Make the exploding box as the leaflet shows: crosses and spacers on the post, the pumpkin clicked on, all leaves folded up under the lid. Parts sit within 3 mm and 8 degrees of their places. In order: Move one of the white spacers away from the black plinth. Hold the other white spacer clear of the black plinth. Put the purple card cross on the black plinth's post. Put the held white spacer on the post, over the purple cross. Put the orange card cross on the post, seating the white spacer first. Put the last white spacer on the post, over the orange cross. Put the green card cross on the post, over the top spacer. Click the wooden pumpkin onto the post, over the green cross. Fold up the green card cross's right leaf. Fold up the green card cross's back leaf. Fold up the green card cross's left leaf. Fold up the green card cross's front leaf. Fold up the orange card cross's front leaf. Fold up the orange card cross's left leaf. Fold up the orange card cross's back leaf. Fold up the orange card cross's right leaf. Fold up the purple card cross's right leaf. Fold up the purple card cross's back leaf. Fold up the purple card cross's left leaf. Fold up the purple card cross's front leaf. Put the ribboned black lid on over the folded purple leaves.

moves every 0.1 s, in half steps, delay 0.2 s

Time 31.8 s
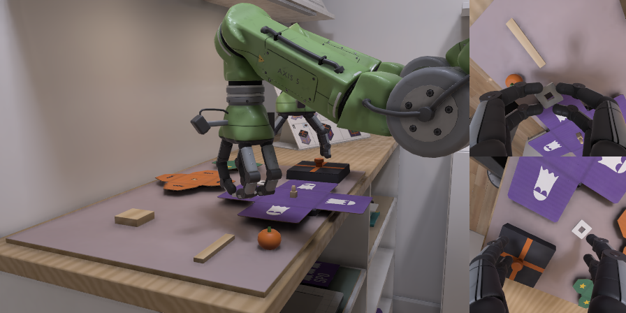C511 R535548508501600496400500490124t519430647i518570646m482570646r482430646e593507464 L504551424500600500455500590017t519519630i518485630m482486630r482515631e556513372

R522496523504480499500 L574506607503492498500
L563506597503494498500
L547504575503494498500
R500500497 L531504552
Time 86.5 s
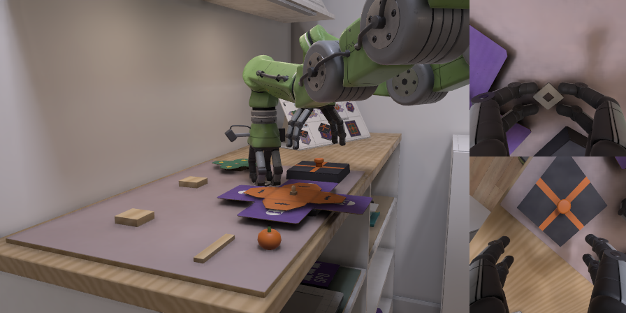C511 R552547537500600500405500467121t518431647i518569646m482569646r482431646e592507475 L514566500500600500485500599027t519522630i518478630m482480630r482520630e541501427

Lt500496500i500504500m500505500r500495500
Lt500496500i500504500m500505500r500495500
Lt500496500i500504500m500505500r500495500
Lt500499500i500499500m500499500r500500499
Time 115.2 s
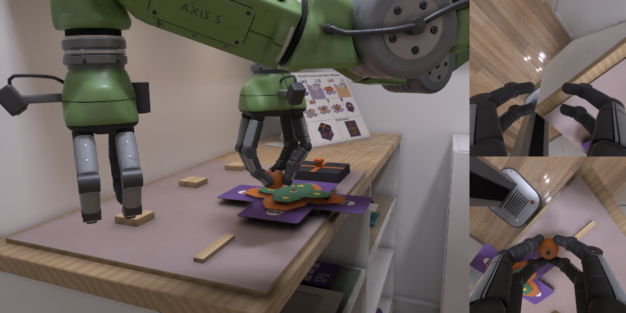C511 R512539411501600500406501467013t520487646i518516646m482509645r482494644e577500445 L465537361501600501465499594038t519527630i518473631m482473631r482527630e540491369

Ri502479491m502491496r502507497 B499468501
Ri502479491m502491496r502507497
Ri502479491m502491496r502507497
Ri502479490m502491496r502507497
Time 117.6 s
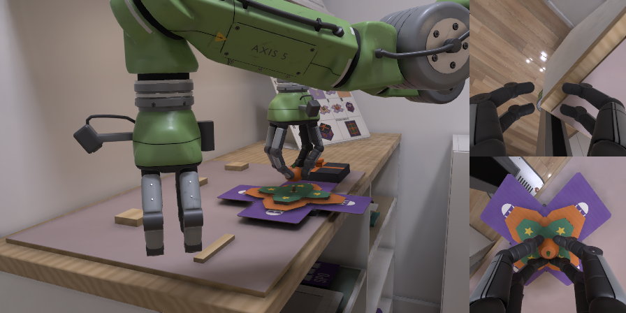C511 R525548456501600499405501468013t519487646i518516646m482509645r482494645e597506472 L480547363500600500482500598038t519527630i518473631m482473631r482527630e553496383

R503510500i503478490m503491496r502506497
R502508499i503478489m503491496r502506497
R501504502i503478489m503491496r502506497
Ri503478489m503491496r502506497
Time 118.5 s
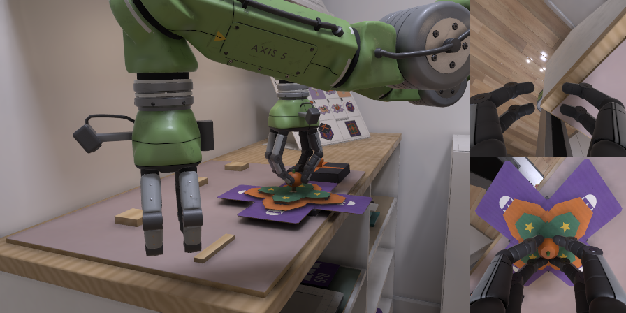C511 R526551458501600501405501467012t519487646i518516645m482509645r482493645e598508473 L480547363500600500482500598038t519527630i518473631m482473631r482527630e553495383

Ri503478490m503491496r502506497
Ri503478490m503491496r502506497
Ri503478490m504491496r502506497
R502500503502500499500i503478489m504492496r502507497
R504502505i503478489m504492496r502507497
R502502503503500500500i503478489m504492496r502507497
R502504503i503478490m504492497r502506498
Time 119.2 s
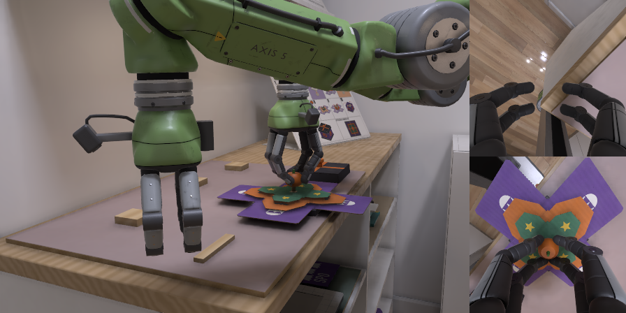C511 R526551458502600501405502467012t519487646i518516645m482509645r482494644e598508473 L480547363500600500482500598038t519527630i518473631m482473631r482527630e553495383

R503508500i503479490m504492497r502506498
R503510500i503479490m504492497r502506498
R503510500i503479489m504491496r502507497
R503510500i503478489m504491496r502507497
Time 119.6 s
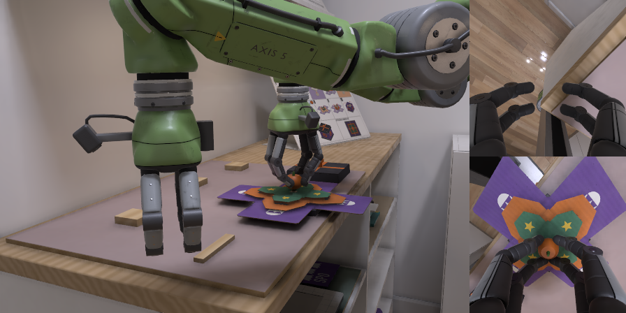C511 R526552458501600502405502468012t519487646i518516645m482509645r482494645e598508473 L480547363500600500482500598038t519527630i518473631m482473631r482527630e553495383

R503512500i503478489m504492496r502506497
R503512500i503479490m504492497r502506498
R503516500i503479490m504493497r502506498
R503518500i503479490m504493497r502506498
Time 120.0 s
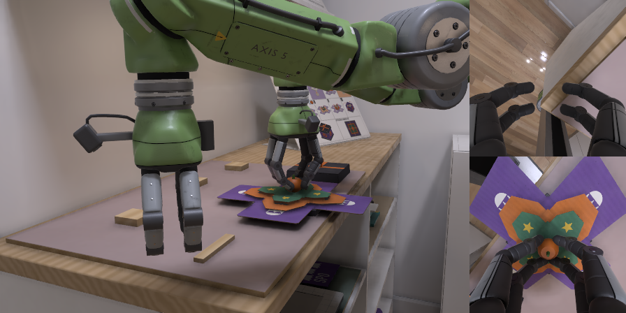C511 R526554458501600502405502468012t519487646i518516645m482509645r482494644e598509473 L480547363500600500482500598038t519527630i518473631m482473631r482527630e553495383

R503520500t499514495i500482494m500487494r500512494
R503520500
hold
R503516500
R503512500
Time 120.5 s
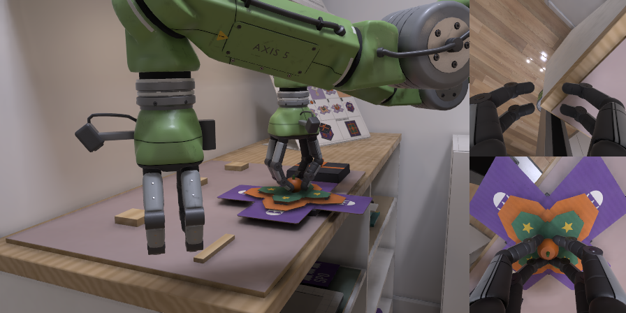C511 R526554458500600502405501467013t520487646i518516645m482508644r482494643e598510473 L480547363500600500482500598038t519527630i518473631m482473631r482527630e553495383

R503506500
R504504499
R503500500
R503498500
hold
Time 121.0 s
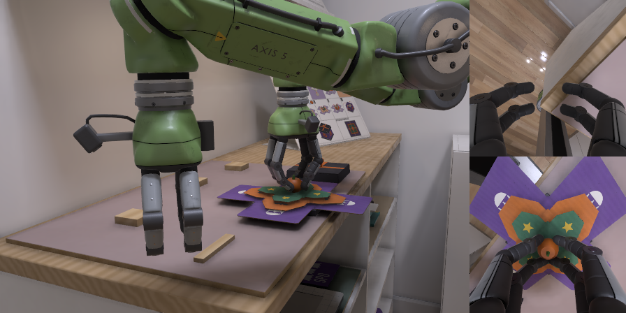C511 R526554458501600502405502467013t520487647i518516646m482508644r482494644e598509473 L480547363500600500482500598038t519527630i518473631m482473631r482527630e553496383

hold
Lt500496502i500501502m500501502r500499503
Lt500481509i500505511m500503511r500495511
Lt500462511i500511520m500512520r500490520
Lt500449503i500516521m500516520r500484520
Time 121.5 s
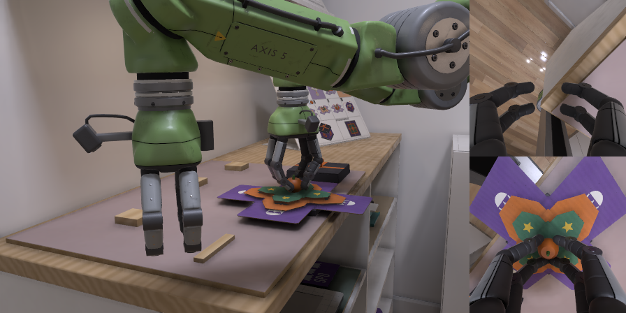C511 R526554458501600502406502467013t520487647i518516646m482508644r482494644e598509473 L480547363500600500482500598035t519525632i518473632m482473632r482527632e553495383

Lt500452492i500513513m500517512r500487513
Li500510504m500512504r500489504
Lt500479487i500513499
Lt499491493i500510499m500504499r500496499
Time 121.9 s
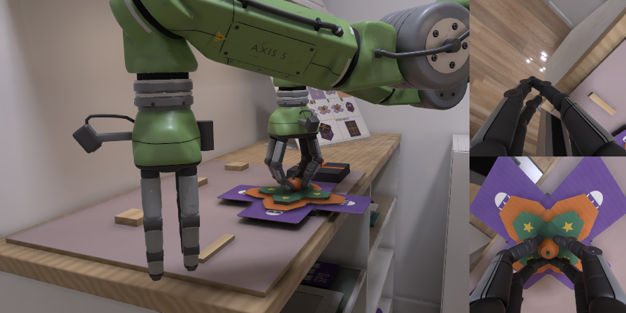C511 R526554458501600502405502467013t520487647i518516646m482508644r482494644e598509473 L480547363500600500482500598000t519479644i518470657m482485655r482516655e553495383

Lt494496495i500524491m500512490r500494492
Lt488510501i500525475m500505476r500490476
Lt484522503i500523459m500500461r500499461
Lt488519502i500514457m500493462r500502464
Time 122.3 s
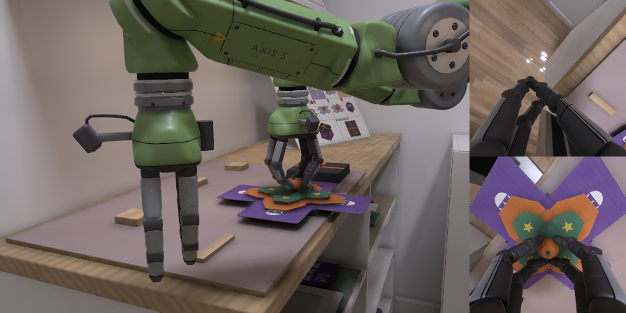C511 R526554458501600502405502467013t520487647i518516646m482508644r482494644e598509473 L480547363500600500482500598000t516478644i518472655m482496650r482508651e553495383

Lt495511500i500503471m500496477r500505475
Lt497506500i500496492m500496492r500500488
Li500498497m500497496r500503495
Li500500497m500498497r500502498
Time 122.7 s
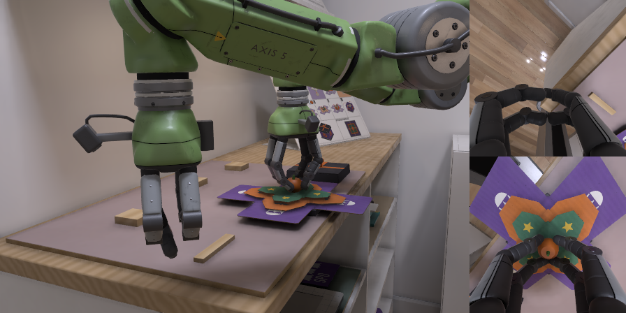C511 R526554458501600502405502467013t520487647i518516646m482508644r482494644e598509473 L480547363500600500482500598000t502498645i518488612m482491611r482509611e553495383

Rt499507497i500490496m500493497r500506497 L504492505
Rt500501500i500499500m500499500r500501500 L506480511500502500500t500499500
Rt500499500i500501500m500501500r500499500 L514478535500508500500
Rt500499500i500501500m500502500r500499500 L523486570500514500500t500499501i500501500
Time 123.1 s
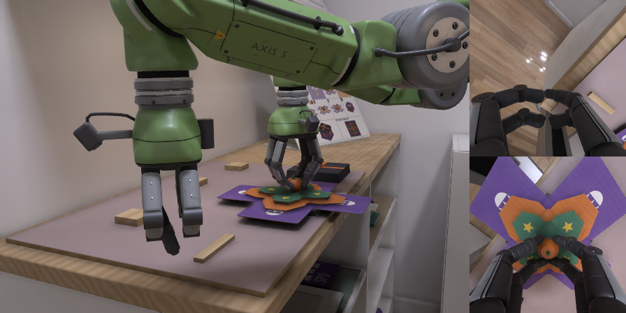C511 R526554458501600502405502467014t520487647i518516646m482508644r482493644e598509473 L480546363500600500482500598000t500501646i518488609m482489608r482511608e553495383

R504492499t499498500i500502500m500502500r500498500 L533494603497518500500
R504480499t499498500i500502500m500503500r500497500 L540498623497522500500
R504462502t499491499i500509500m500512501r500487501 L543500633499524498500
R506448511500498500500t499488499i500512500m500519501r500480501 L545500636499526498500e529514516
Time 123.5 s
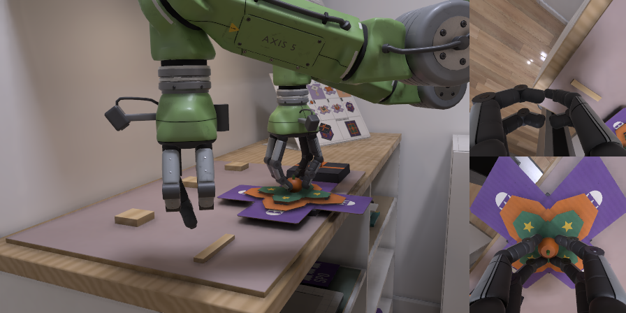C511 R526553458501600502405502467019t520484647i518519646m482511645r482491644e598509473 L484544380500600498492502600000t500500647i518489609m482489608r482511608e559495386

R513452540500492500500i500509500m500515502r500484502 L548500634499526498500e518530511
R524476582500482500500t499495500i500503500m500508501 L552500631500526500500e513528510
R535494616499474498500i500499500e521494512 L554500632500526500500e507516510
R539498631500470500500 L562498631499526498500
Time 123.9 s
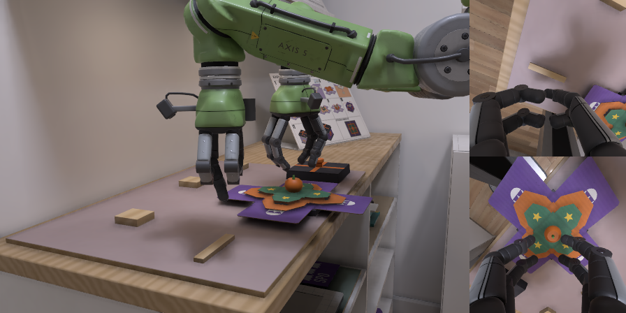C511 R528544464501600502407501463041t519473646i518529646m482527646r482474646e599504474 L494544407500600496511504599000t500500647i518489609m482489608r482511608e566498390

R544500635500470500500 L566498628499524498500
R548500634500470500500 L571498624500524500500
R553500630502470499500 L574500622502526499500
R558500627503470500500 L579500618500526497500
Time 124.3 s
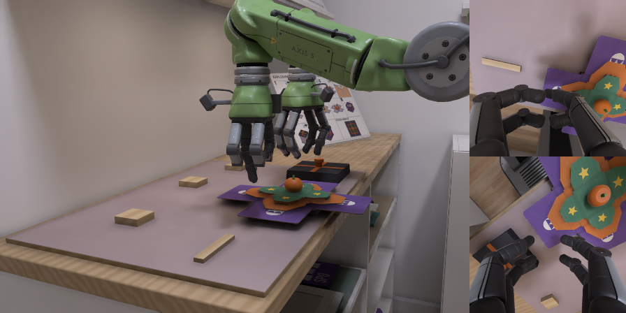C511 R536543491501600500417501445040t519472646i518528646m482527647r482472646e607504478 L507544435499600494529507595000t500500647i518489609m482489608r482511608e567500392

R564500622503470500500 L581500617500526500500
R554500592502476499500 L581498617500526500500
R530500543 L566498591502520499500
R510502510 L534498545
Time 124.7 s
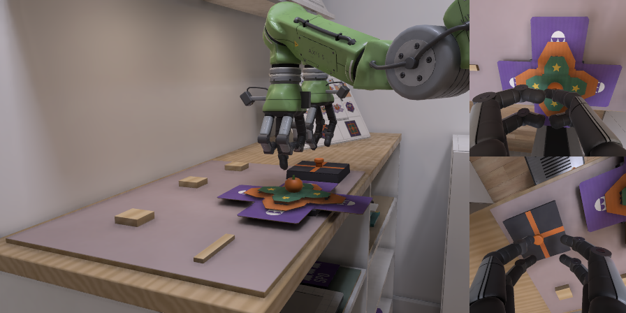C511 R548543517499600500430500428040t519472646i518528646m482528647r482472646e612502479 L523544460497600492547508588000t500500647i518489609m482489608r482511608e565500400

hold
L500498497502500499500
hold
hold
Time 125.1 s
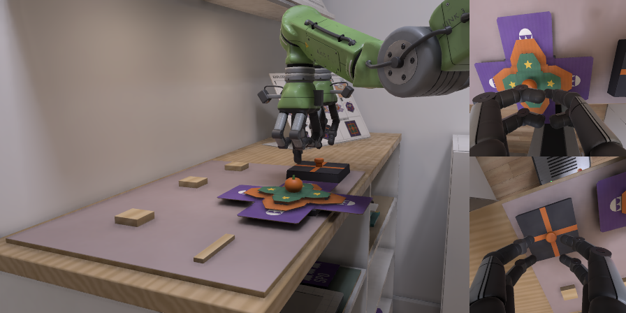C511 R550544521500600500433500426040t519472646i518528646m482528647r482472646e612501480 L529544469497600493553508585000t500500647i518489609m482489608r482511608e564499406

hold
L500500500
L499502498
hold
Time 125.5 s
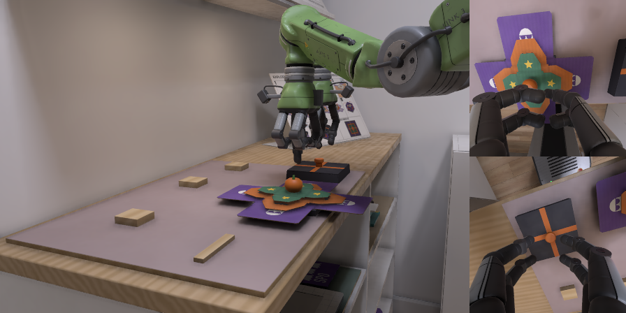C511 R550544520500600501433501426040t519472646i518528646m482528647r482472646e612501479 L529544469497600493553508585000t500500647i518489609m482489608r482511608e564499406

hold
hold
R504498512500496500500t500494500i500506500m500506500r500494500 L510498510500502500500
R508498531500492500500t500489500i500511500m500512500r500488500 L521498522500506500500
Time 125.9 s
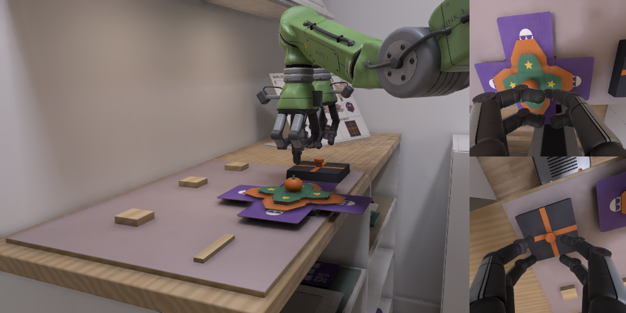C511 R550544520500600501433501426040t519472646i518528646m482528647r482472646e612501480 L529544469497600493553508585000t500500647i518489609m482489608r482511608e564499406

R512498556500488500500t500484500i500516500m500517500r500484500 L529508536500508503500
R515498576501484502500t500483500i500518500m500518500r500482500 L533522538500508503500
R519498598501480502500t500482500i500519500m500518500r500481500 L522530526500506500500
R522498612500476500500t500483500i500519500m500518500r500481500 L508534507
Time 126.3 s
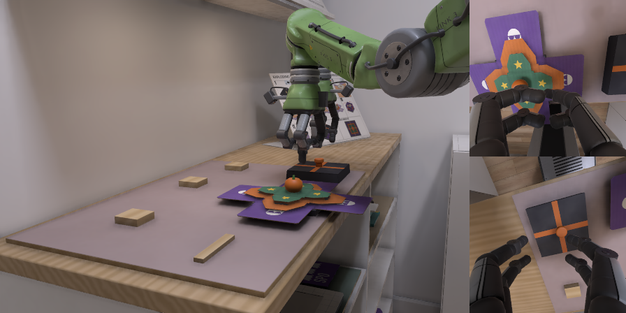C511 R552544529500600500438500422066t519458647i518540647m482541647r482460647e610500481 L533546474496600492556509582000t500500647i518489609m482489608r482511608e564499409

R521498604500478500500t500483500i500518500m500519500r500481500 L502536499
R518496587503480500500t500483500i500518500m500519500r500482500 L502538496
R514496562503486500500t500483498i500518497m500518497r500482497 L501534494
R509496541503490500500t500487496i500514495m500514495r500486495 L501528494
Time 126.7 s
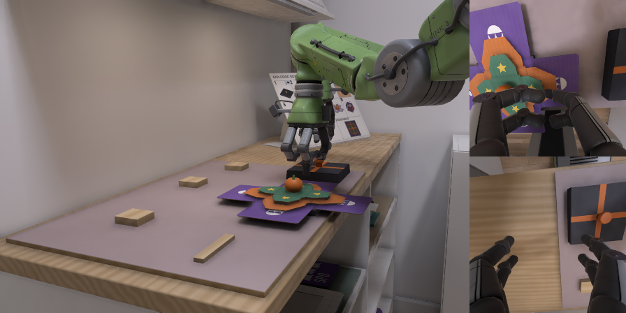C511 R556544551500600499451499413112t519436647i518564647m482564647r482436647e604498492 L535553477496600492558509581000t500500647i518489609m482489608r482511608e565503410

R504498519t500491496 L500516493
Rt500494497 L498506491
Ri500502499 L496502488
Rt500501500 L495500486
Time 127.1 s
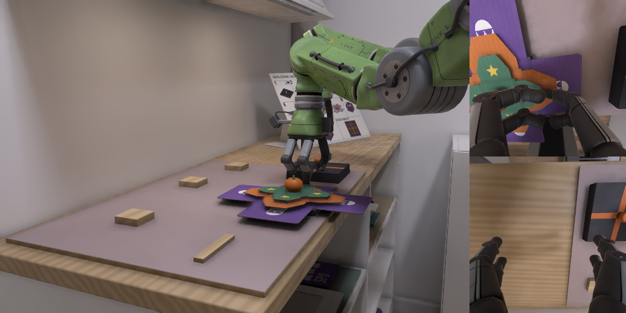C511 R557544559500600500456500410126t519419643i518580643m482580643r482420643e601496498 L535558476496600492558508581000t500500647i518489609m482489608r482511608e565506409

Rt500502500 L496492488
Rt500501500 L497484492t500498499
L498476494
L497470490t500496498
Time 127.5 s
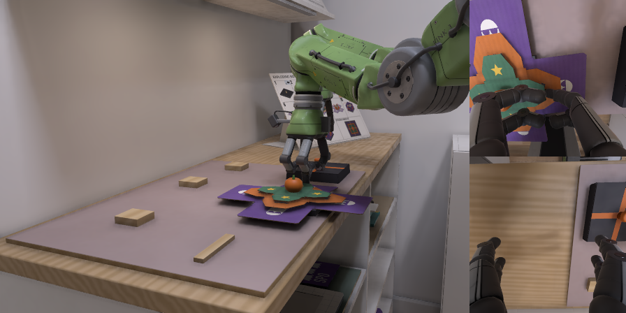C511 R557544559500600500456500410126t519419642i518581642m482581642r482419642e601497498 L534557474496600493558508581000t500502648i518489609m482489608r482511608e565506408

L495468484504500499500
L490470477506500498500t500495498
L487480470508500497500
L485488466506500495500
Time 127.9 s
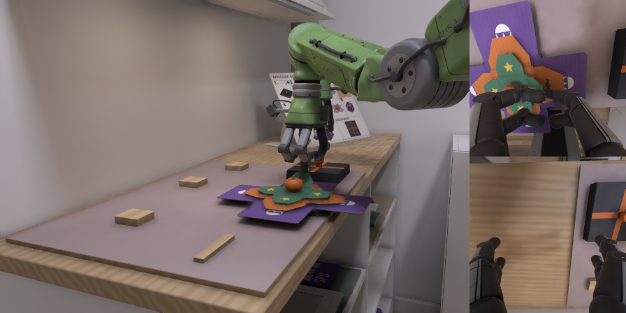C511 R557544559500600500456500410126t519418642i518581642m482581642r482419642e601497498 L533551472497600495558506581000t500501647i518489609m482489608r482511608e565504407

L485496464505500496500
L483500465506500498500
L486502468t501500500
L491504474t500501500
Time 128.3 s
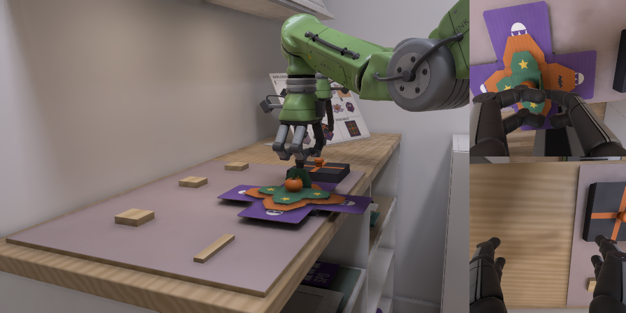C511 R557544559500600500456500410126t519418642i518581642m482581642r482419642e601497498 L530549466499600499558501582000t500498646i518489609m482489608r482511608e566504401

L494502485t500501501
hold
hold
hold
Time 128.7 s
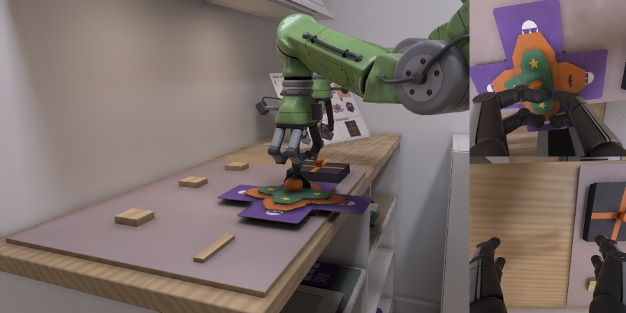C511 R557543559500600500456500410126t519418642i518581642m482581642r482419642e601497498 L528550462500600501558500582000t500500647i518489609m482489608r482511608e567504397

hold
hold
R501498494
Lt501500500
hold
